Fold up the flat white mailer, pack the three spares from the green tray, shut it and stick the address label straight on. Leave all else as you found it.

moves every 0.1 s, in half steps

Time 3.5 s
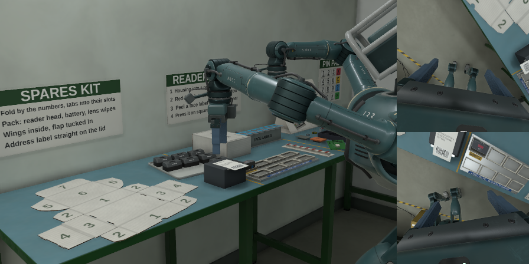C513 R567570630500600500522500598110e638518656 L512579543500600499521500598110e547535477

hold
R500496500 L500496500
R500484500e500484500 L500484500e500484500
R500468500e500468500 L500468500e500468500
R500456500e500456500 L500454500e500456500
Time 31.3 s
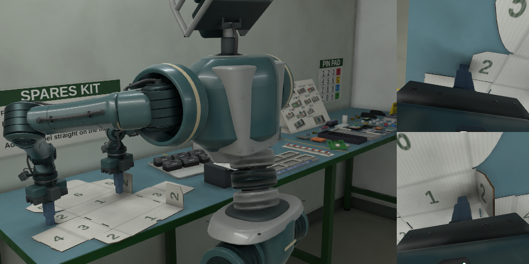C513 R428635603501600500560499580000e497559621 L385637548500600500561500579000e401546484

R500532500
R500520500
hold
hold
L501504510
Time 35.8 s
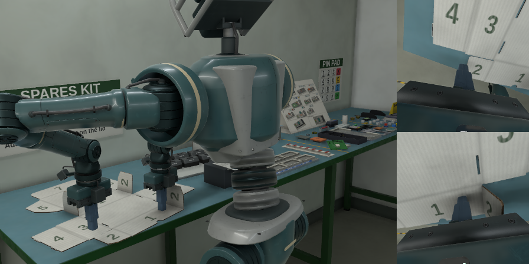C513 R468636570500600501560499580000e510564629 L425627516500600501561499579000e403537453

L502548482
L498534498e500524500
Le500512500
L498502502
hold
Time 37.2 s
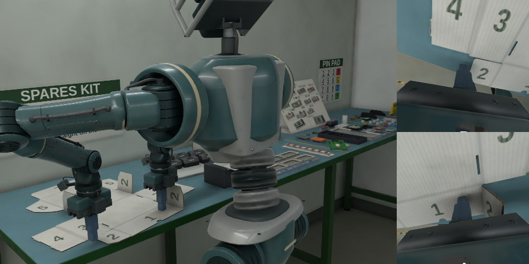C513 R468636570500600501560499580000e510564629 L425633515500600500561500579000e403541453

L505524509500502500500
L507518509
L509510513
L510506515
L511506513
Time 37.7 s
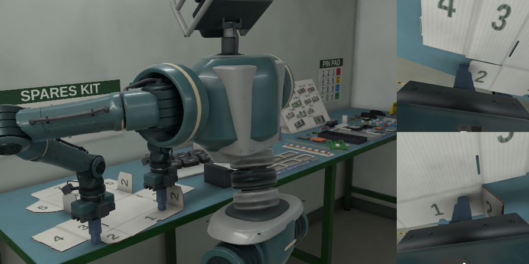C513 R468636570500600501560499580000e510564629 L426637517499600499562501579000e402543457

L507504511502500496500
L503498506509500493500
L505490507518500486500
L505486509526500481500
L507484509529500477500
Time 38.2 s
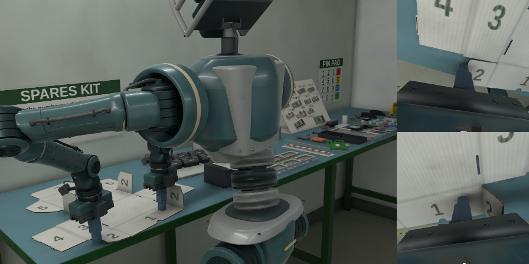C513 R468636570500600501560499580000e510564629 L427635518507599509561488578000e404543450

L507486511531500475500
L510484515529502479500
L516476522518502486500
L521466529
L530460540
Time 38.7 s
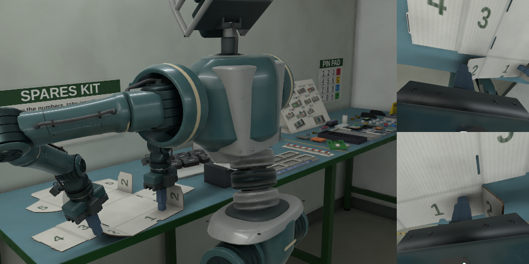C513 R468636570501600501560499580000e510564629 L429630520520595525558467575000e408542440

L538462551504500498500e482490534
R500502502500500500510 L487510490498500502500e503498492
R500500504500500500505 Le513504471
hold
L502498500
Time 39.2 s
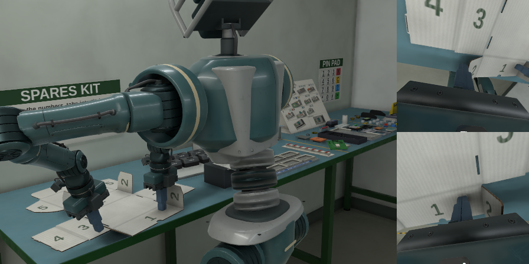C513 R468636570501600501560499580000e510564629 L429628520520595525558468575000e408541441

hold
hold
R500508498
R500514500500502500500 L502500502
L515496512502498498500
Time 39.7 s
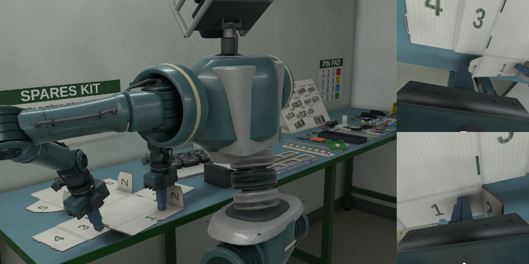C513 R468636570500600501561499580000e510564629 L429628521520595525558468575000e408541441

L527488525504498496500
L534480536
L533474544
L536482551
R502510500 L538494553
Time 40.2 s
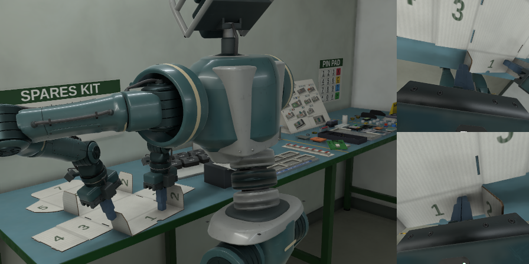C513 R468636570500600501561499579000e510564629 L437623530521594527557466575000e405542449

R506490497 L540512553
R515464494 L538526551e483522575
R526442487500500502500 L533538542e490528567
R537436480 L524548533e496530556
R551450474 L518548522
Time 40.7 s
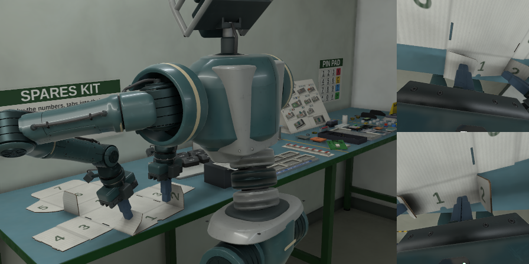C513 R473627568500600500561500579000e511560631 L446630542521594527557466575000e401548467

R564468473 L511540513
R568492486 L505524507
R564510501 L502510504
R548526524 L498486504496500502500
R530532534 L495458507494500503500
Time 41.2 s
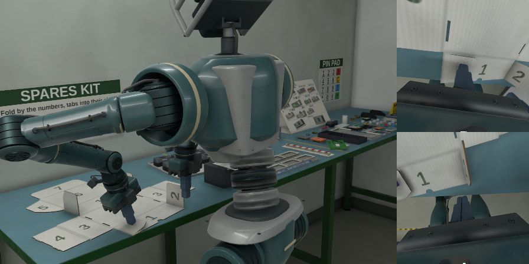C513 R489625566500600500561500579000e518560634 L447633543520594526557467575000e401550470

R515522526 L491434511493500507500
L488430517491500507500e492452521
L487452539e497466546
L489482563
L491502575
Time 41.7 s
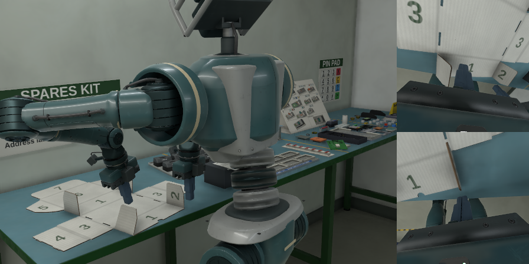C513 R490627569500600500561500579000e522560636 L444621551516596521558474577000e400542479

L491510577
L491518574
L492526566500500502500
L495542542
L498552520
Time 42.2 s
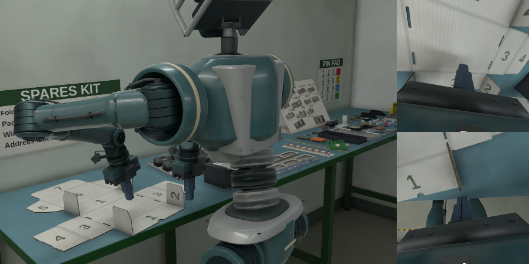C513 R490627569500600500561500579000e522560636 L442626569516597520559474577000e402547494

L500554504e507526511
L500544500e505518509
L498536500
L500528500
L500520498
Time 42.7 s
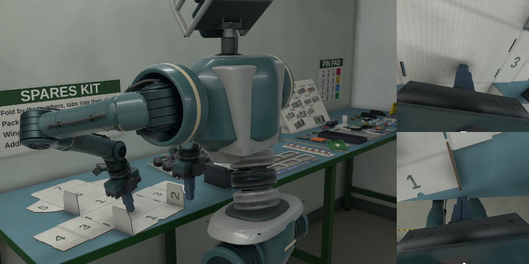C513 R491627569500600500561500579000e522561636 L442636569516597521559474577000e404552496

hold
hold
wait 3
R498500502
R496500502
hold
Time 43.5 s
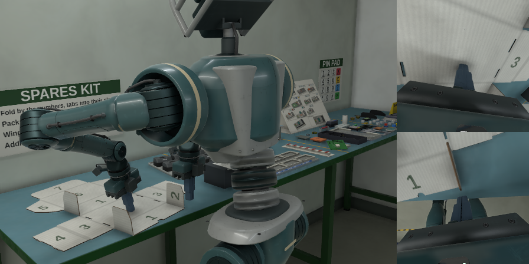C513 R490627569500600500561500579000e522561636 L442636569515597521559474577000e404552496

hold
hold
R488500513
R481498522500498500500
R477488524
R480478518
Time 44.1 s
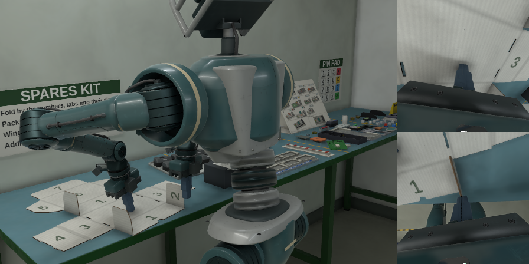C513 R487626572500600500560500580000e523559637 L442636569515597521559474577000e404552496

R478470520
R471466525
R464466530
R458470533
R454478535
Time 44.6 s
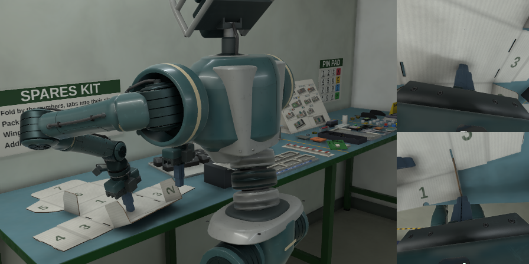C513 R481618577501600500560500580000e523552638 L442636569515597521559474577000e404552496

R451484539
R451490539
R451496539
R453502537
R453506537
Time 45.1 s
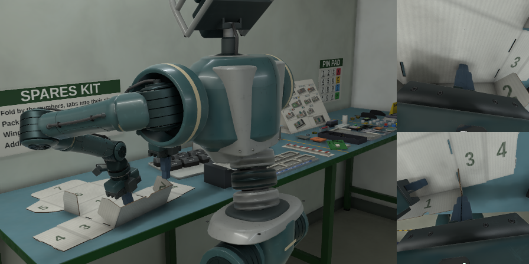C513 R469615586500600500560500580000e521549639 L442636569515597521559474577000e404552496

R454512535
R454514535500500500500
R451504537
R447488542
R440478545
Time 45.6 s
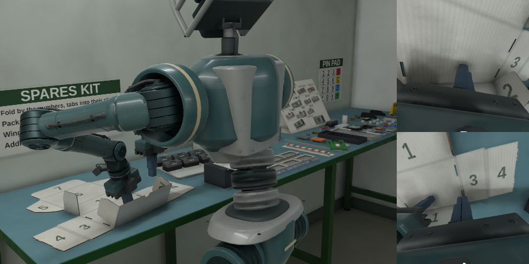C513 R457615595500600500560500580000e518549637 L442636569515597521559474577000e404552496

R434476549
R425484556
R418498563
R414504567498500500500
R412504566
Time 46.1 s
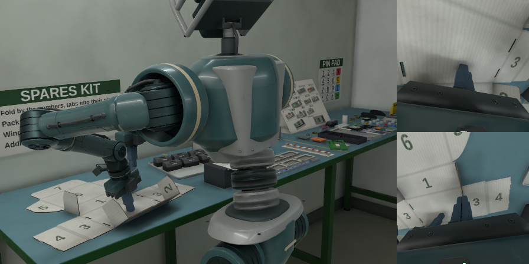C513 R437612610500600500560500580000e508547633 L442636569515597521559474577000e404552496

R412506566
R418514561
R443536544500500500500
R469558525
R487570511
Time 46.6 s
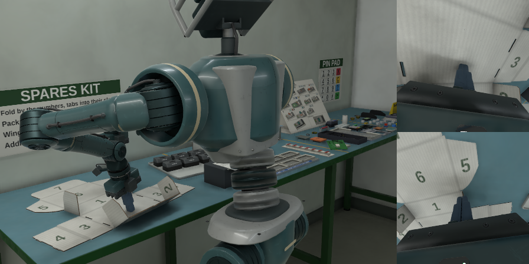C513 R420618623500600500560500580000e494550621 L442636569516597521559474577000e404552496

R494566503
R498542500
R500518502
hold
hold
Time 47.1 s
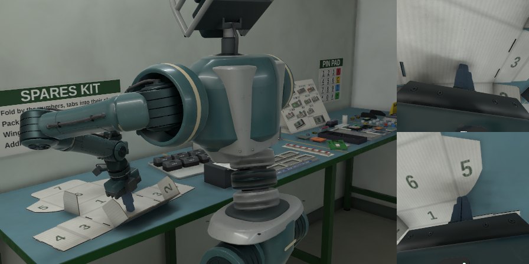C513 R420627624500600500560500580000e492555618 L442636569515597521559474577000e404552496

R509494493
R518486488500498500500
R522476486
R520472486
R526470481
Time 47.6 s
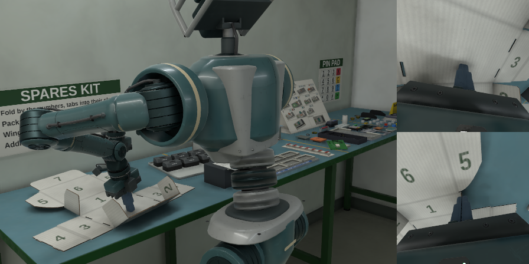C513 R424622620499600501560500580000e497552624 L442636569516597521559474577000e404552496

R533470476
R540476470
R544484465
R549492463498500496500
R549500463
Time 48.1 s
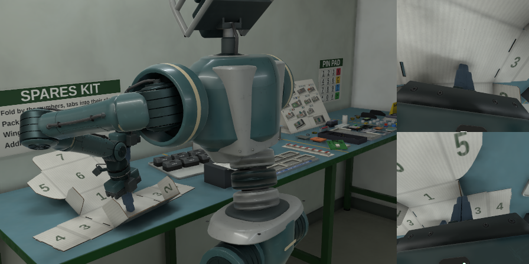C513 R434614613498600501560500580000e505548631 L442636569516597521559474577000e404552496

R548506465
R548512465
R546518467
R542522471e521502510
R537526474500500498500
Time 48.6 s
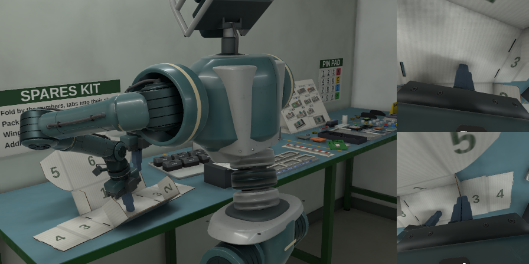C513 R445615605499600501560500580000e512548635 L442636569515597521559474577000e404552496

R533528478
R524534483
R515536492
R506534499
R502530504
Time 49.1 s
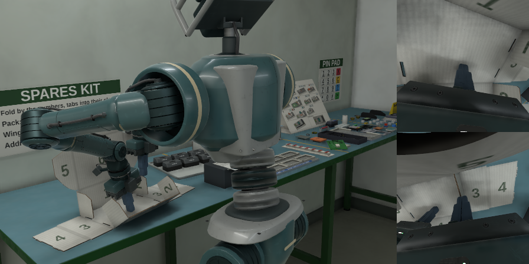C513 R450617601499600501560500580000e514549636 L442636569515596522559474576000e404552496

hold
hold
L499494494498486498540
L499470490498470498540
L498450486498462498540
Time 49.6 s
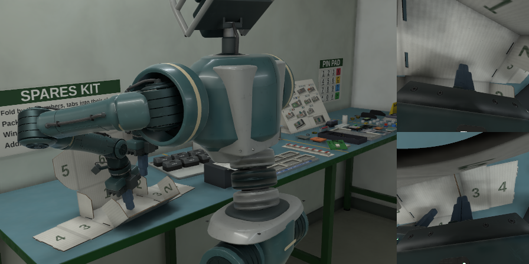C513 R450617600499600500560500580000e514549636 L443632568513597523548474584000e403551494

L496440485498462498540
L494448481496462500540
L497460477494462499540e492474481
L497468471492462499540e495476487
L498472468490462499540
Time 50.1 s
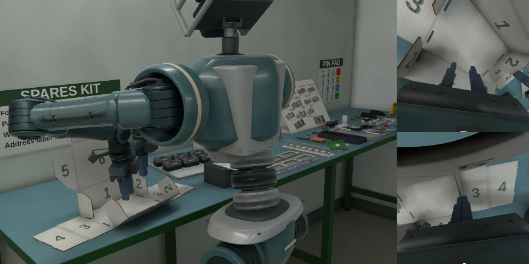C513 R450617600499600500560500580000e514549636 L442619561505597522517478596036e401544489

L496474465490462499538
L496476465490462499500
L496476465490462499500
L496476465490462497500
L496478465490462497500
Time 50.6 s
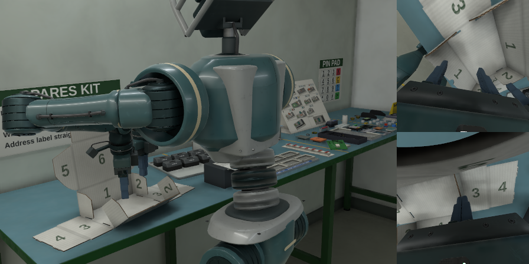C513 R450617600499600500560500580000e514549636 L442612551500599515482486597070e400541484

L496478465490462499500e498482486
L496478465490462499500
L496480465490462499500
L491488471492462497500
L489498475492462497500
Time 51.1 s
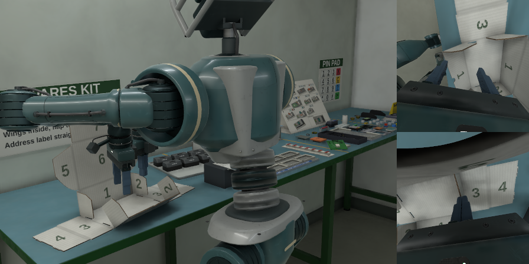C513 R450617600499600500560500580000e514549636 L441607542497600507450493586070e400538479

L486506480493462495500
L488508484494464495500
L487508488496470496500
L489508491496478498500
L493508495496482498500e502532486
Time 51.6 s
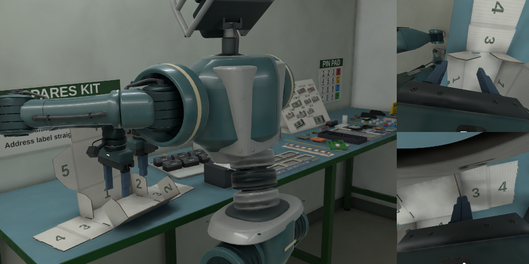C513 R450617600499600500560500580000e514549636 L438609538499600502428498570070e400539475

L493510495496482498500e510584479
L491520493496482498500e520614470
L487532492498484498500e527606473
L484536502498490500500e520566486
L479534512e508528497
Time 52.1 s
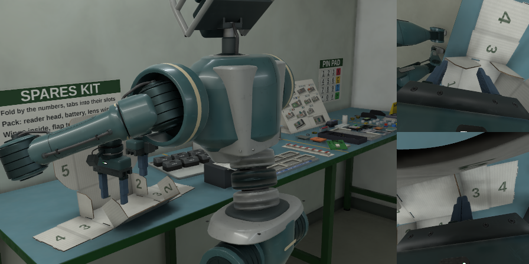C513 R450617600499600500560500580000e514549636 L436615537500600500420500560070e404561469

L469518525
L460502532500500500500
L456494535
L451498537
L454506535
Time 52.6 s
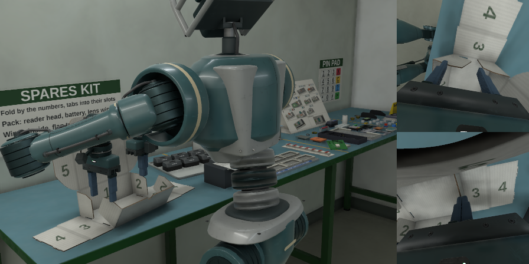C513 R450618600499600500560500580000e514549636 L426615544500600499420501560070e404561472

L456512533
L462518530
L469524525
L480530518
L489536511
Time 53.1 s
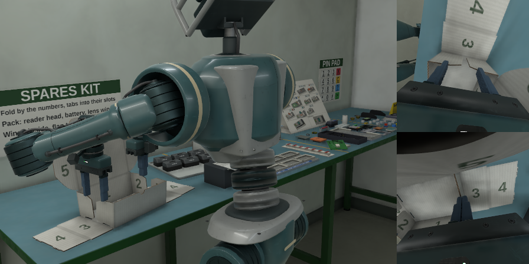C513 R450617601499600501560500580000e514549636 L420616549500600500420500560066e404561476

L491538507
hold
hold
hold
R501506508
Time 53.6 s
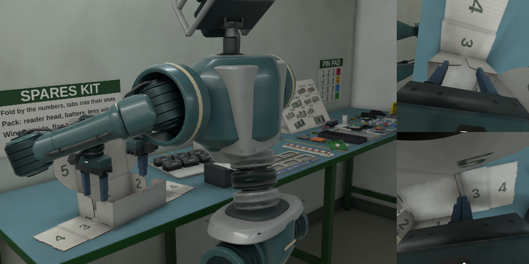C513 R450617601498600501560500580000e514549636 L420617550499600501420499560065e404562476

R507486513
R525480527
R547486546
R563504562
R569516568
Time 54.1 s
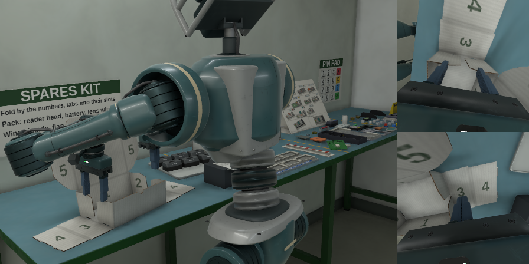C513 R461615611499600501560500580000e526546640 L420617550498600502420497560067e404562476

R566526570
R564532572
R562536574
R560540573
R547546562
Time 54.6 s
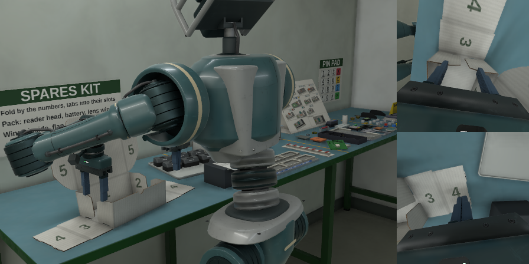C513 R478623629500600500560500580000e547547643 L420617550497600502420497560067e404562476

R535554546
R517562526
R505564513
R496550504e486512498
R496534502
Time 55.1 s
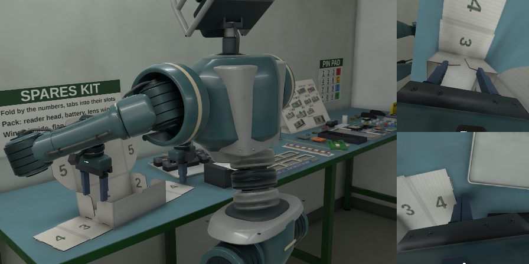C513 R482636633500600500560500580000e550551643 L419617550497600502420496560068e404562476

R496518504
R496510502
hold
hold
R491504495
R485502488
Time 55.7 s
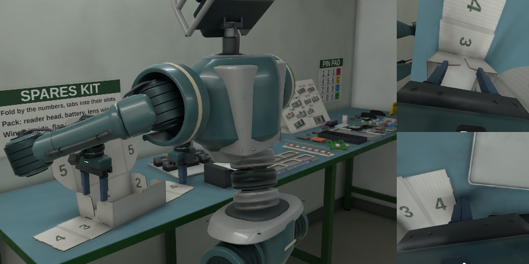C513 R482637632500600500560500580000e549551643 L419617550497600502420496560068e404562476

R485502488500500500500
R491500495498502502500
R492496497487500511500
R492488497476500519500
R493486495469498523500
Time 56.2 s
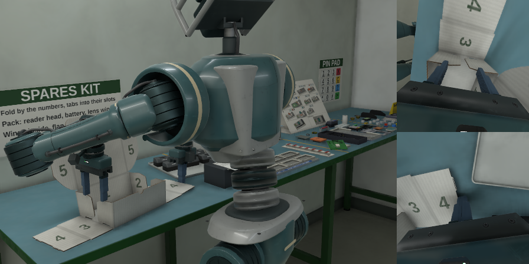C513 R481635631491599490560513579000e552551643 L419617551497600502420496560067e404562476

R491486495467498524500
R491488493465498524500
R489490493465500524500
R489492491465500526500
R487490490467500524500
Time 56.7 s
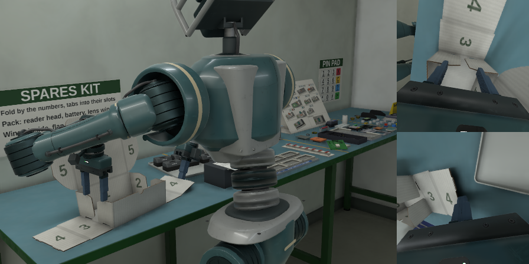C513 R480632631471588463553547570000e562552641 L419617551497600502420496560067e404562476

R487492490476498519500
R487492490482498514500
R485494488487498511500e509528491
R487494488487500509500e516548484
R487496488487498509500e517568474
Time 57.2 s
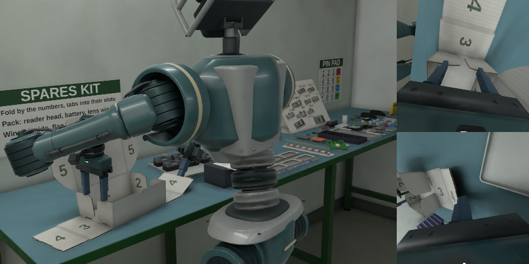C513 R479630629463579452547561563000e566558639 L419617551497600502420496560067e404562476

R489498491487500509500e516580466
R487494488487500509500e513588457
R487490486485500510500e506594448
R486486484482500512500e495600439
R487488486482502512500e482602429
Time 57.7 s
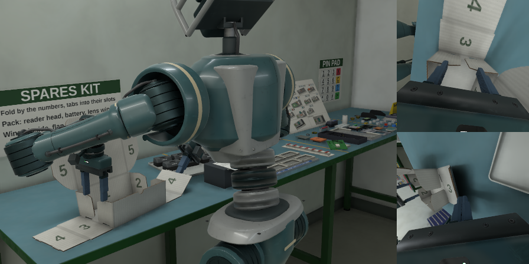C513 R477625627456569442540572556000e568579628 L420617551497600502420496560067e404561476

R488482482481502512500e470596428
R483472476476502513500e467574440
R476466467478500514500e474546461
R468466462484500512500
R463478455489500507500
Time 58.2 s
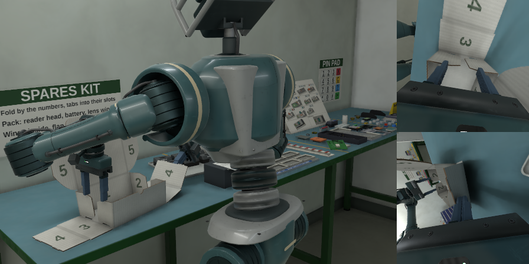C513 R472617620448554433532584543000e562595615 L419617551497600502420496560067e404562476

R457494453
R457510451500498498500
R459518455504500496500
R471516470
R485510488
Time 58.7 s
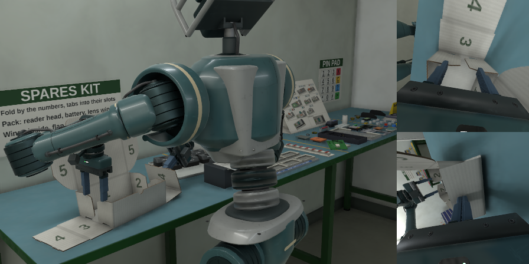C513 R464618609449554434532584544000e558598612 L419617551497600503420496560067e404562476

hold
hold
R510516521509500491500
R522528537520500482500
R525538543527500477500
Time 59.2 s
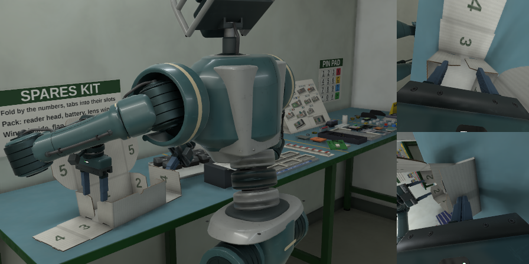C513 R468622613453564439538577551000e560596614 L419617551497600503420496560067e404562476

R520542537529500477500e504486515
R510552521529500477500e495494507
R499554506527500477500e490500503
R494538499518500484500
R492512499507500495500
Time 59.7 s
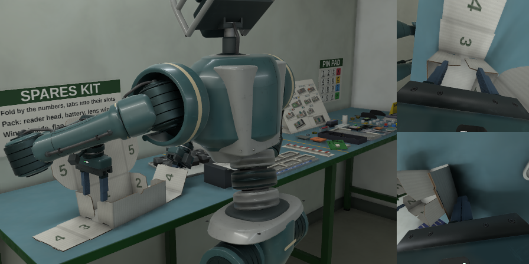C513 R470632617465582454549557566000e559595617 L419617551497600503420496560067e404562476

R491488495491500507500
R487472488478500518500
R484466484474500519500
R480464480476500517500
R477464475478500516500
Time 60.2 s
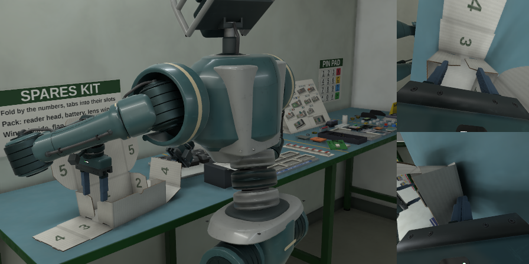C513 R467624613455567441540574554000e559596615 L419617551497600502420496560067e404562476

R478468477485500510500
R494492499498500502500
R513516524509500493500
R522538537514500487500
R520546533516500486500
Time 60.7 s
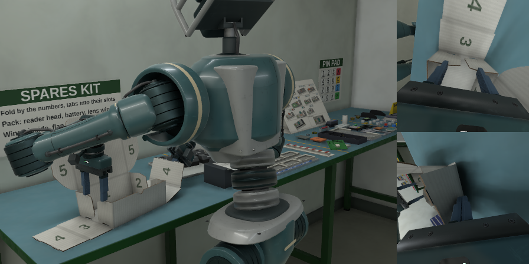C513 R469626615456570443542572556000e560595616 L419617551497600503420496560067e404562476

R508552519516500488500e498502498
R499552506511500489500
R487542488505500494500
R478522477498500502500
R477492475487500509500
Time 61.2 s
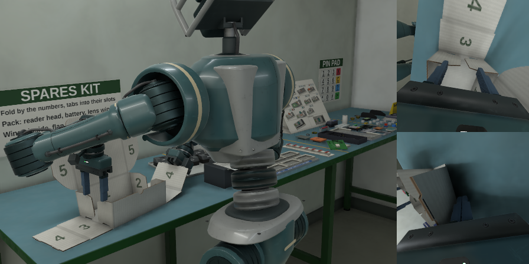C513 R468634613459574447544567559000e559597614 L419617551497600503420496560067e404562476

R476468477480500514500
R473456473478500516500
R470456466480500516500
R464462460480500514500
R468468464482500512500
